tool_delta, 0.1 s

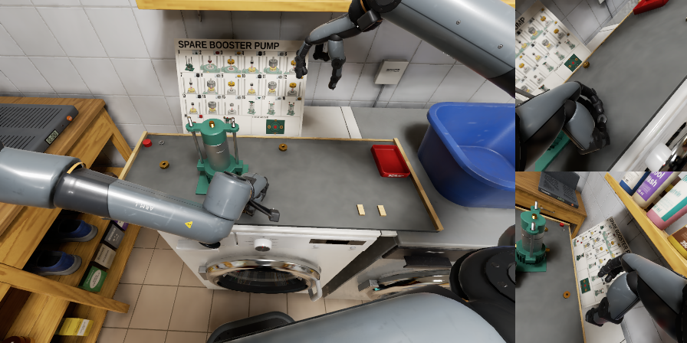R 139 267 498, 1 100 0, -74 1 68, 67, tips 16 5 124, 27 88 125, 6 89 125, -13 41 67. L -4 532 310, 1 100 -1, -31 -1 -95, 6, tips 17 -29 107, 25 -59 109, 6 -44 73, -13 -41 65. Base. Head -12 52. Camera 543, 0 78 62, 100 0 0

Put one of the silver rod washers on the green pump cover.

R500500500500500500501t500499500i500500500m500500500r500500500 L500500500500500500494t500497499i499504498m500500497r500500497 B500500500
